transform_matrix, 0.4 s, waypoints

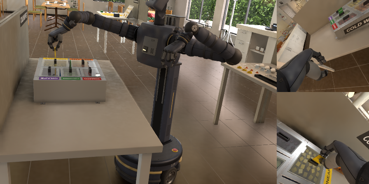R 671 -256 200, 4 -3 -100, 86 -50 5, 0, tips 15 41 124, 23 55 125, 6 55 125, -10 42 56, -22 41 51. L 370 371 220, 0 -1 -100, -96 26 0, 24, tips 15 -27 124, 23 -67 126, 7 -66 126, -10 -40 66, -21 -39 59. Base. Camera 1509 1255 576, -68 -65 -34, -71 70 9
right matrix: 0.504 0.863 0.039 0.671 0.864 -0.503 -0.025 -0.256 -0.002 0.047 -0.999 0.200; gripper: 0.000; thumb: 0.015 0.041 0.124; index: 0.023 0.055 0.125; middle: 0.006 0.055 0.125; ring: -0.010 0.042 0.056; little: -0.022 0.041 0.051
left matrix: -0.262 -0.965 0.001 0.370 -0.965 0.262 -0.007 0.371 0.006 -0.002 -1.000 0.220; gripper: 0.024; thumb: 0.015 -0.027 0.124; index: 0.023 -0.067 0.126; middle: 0.007 -0.066 0.126; ring: -0.010 -0.040 0.066; little: -0.021 -0.039 0.059
base: 0.000 0.000 0.000

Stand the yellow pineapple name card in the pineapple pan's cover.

right matrix: 0.496 0.866 0.059 0.670 0.868 -0.496 -0.028 -0.255 0.005 0.065 -0.998 0.196; thumb: 0.016 0.054 0.119; index: 0.023 0.049 0.123; middle: 0.005 0.048 0.122; ring: -0.011 0.042 0.056; little: -0.021 0.041 0.051
left middle: 0.007 -0.067 0.126; little: -0.022 -0.040 0.059
